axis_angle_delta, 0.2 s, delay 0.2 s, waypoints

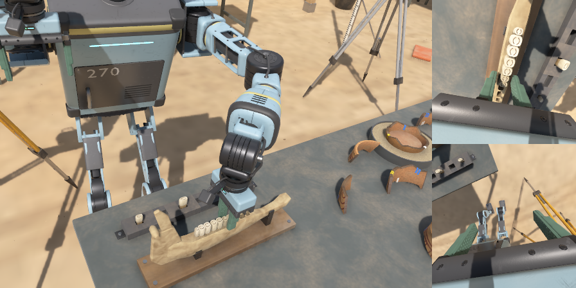R 326 -207 1162, 0 0 -100, 0 -100 0, 110. L 636 140 902, -1 0 -100, -99 -15 1, 29. Camera 1111 -160 1571, -69 36 -62, 38 92 11

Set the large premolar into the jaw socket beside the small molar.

right position: 0.0 0.0 0.0; rotation: -0.05 0.03 -1.00 0.2
left position: 0.0 0.1 1.0; rotation: -0.45 0.59 -0.67 0.4; gripper: 3.0
